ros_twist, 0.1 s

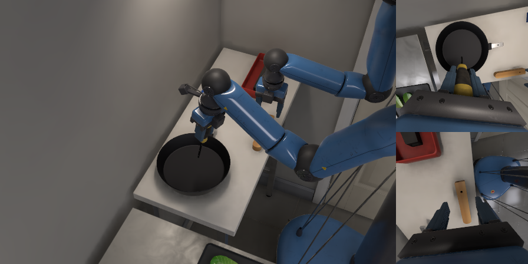R 356 -228 89, 0 0 -100, -96 27 0, 62. L 548 8 222, 15 -7 -99, -60 -80 -3, 30. Camera 429 885 1279, 10 -64 -77, -99 -13 -2

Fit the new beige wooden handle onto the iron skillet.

right_twist: {linear: {x: -0.001, y: 0.004, z: -0.079}, angular: {x: 0.00, y: 0.00, z: 0.00}}
right_gripper: {position: 0.056}
left_twist: {linear: {x: 0.000, y: 0.000, z: 0.000}, angular: {x: 0.00, y: 0.00, z: 0.00}}
left_gripper: {position: 0.020}
